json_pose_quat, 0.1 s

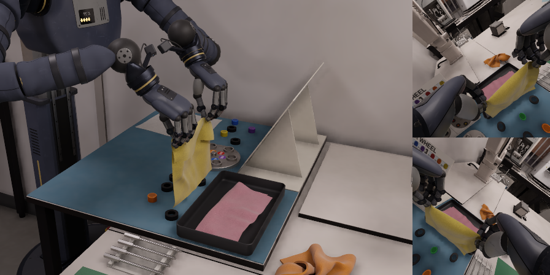R 552 -167 230, -4 13 -99, 95 32 0, 1, tips 17 41 123, 21 65 125, 4 47 126, -12 51 122, -28 53 109. L 522 -6 225, 0 -14 -99, -100 -5 0, 0, tips 16 -41 122, 20 -56 124, 4 -55 124, -13 -53 122, -28 -54 109. Base. Camera 1140 -940 670, -50 76 -41, 83 56 2
{"right": {"position": [0.552, -0.167, 0.230], "rotation": [0.055, -0.583, -0.809, -0.040], "gripper": 0.001, "thumb": [0.017, 0.041, 0.123], "index": [0.021, 0.065, 0.125], "middle": [0.004, 0.047, 0.126], "ring": [-0.012, 0.051, 0.122], "little": [-0.028, 0.053, 0.109]}, "left": {"position": [0.522, -0.006, 0.225], "rotation": [0.050, 0.722, -0.688, 0.050], "gripper": 0.000, "thumb": [0.016, -0.041, 0.122], "index": [0.020, -0.056, 0.124], "middle": [0.004, -0.055, 0.124], "ring": [-0.013, -0.053, 0.122], "little": [-0.028, -0.054, 0.109]}, "base": [0.000, 0.000, 0.000]}

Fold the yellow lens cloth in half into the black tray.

{"right": {"position": [0.552, -0.168, 0.225], "gripper": 0.000, "thumb": [0.016, 0.045, 0.121], "index": [0.021, 0.066, 0.124], "middle": [0.004, 0.043, 0.124], "little": [-0.027, 0.053, 0.109]}, "left": {"position": [0.520, -0.007, 0.220], "thumb": [0.016, -0.044, 0.121], "index": [0.020, -0.053, 0.123]}}
